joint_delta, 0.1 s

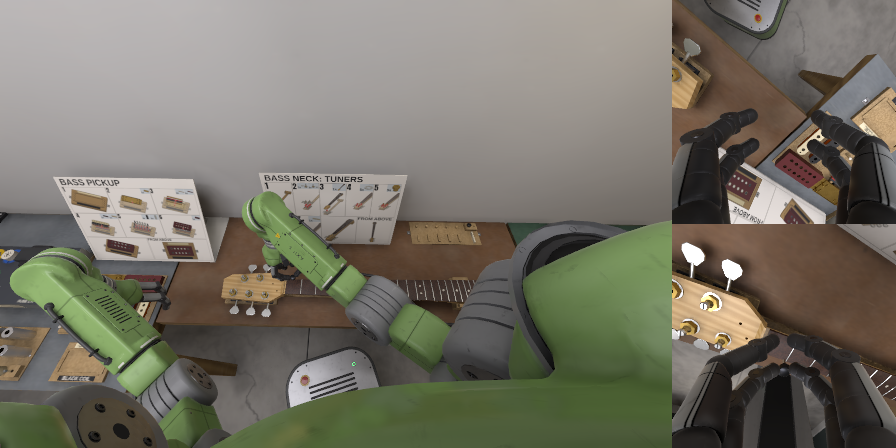R joints -34 -12 71 46 125 146 -122, 403 36 117, -14 -3 -99, 15 -99 1, 7, tips 18 -12 146, 18 11 146, -18 12 147, -18 -13 147. L joints 35 -23 68 69 118 151 15, 386 411 139, 0 0 -100, -39 92 0, 55, tips 19 36 147, 18 -36 147, -18 -36 147, -18 35 147. Torso joints 843. Base. Head -16 57. Camera 100 -18 796, 52 -15 -84, -28 -96 0

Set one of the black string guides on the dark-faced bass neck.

R430583464436521459412501t500499500i500500501m500488495r500512495 L500499501500500501499499i500500500m500500500r500500500 B500500500
